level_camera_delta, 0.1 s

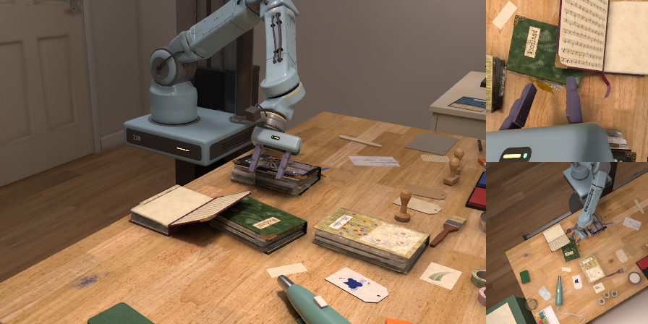R 37 413 1035, -30 77 -57, -93 -12 34, 49. Base. Camera 517, 1 36 93, 100 -2 0

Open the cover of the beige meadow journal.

R521497489499489486500
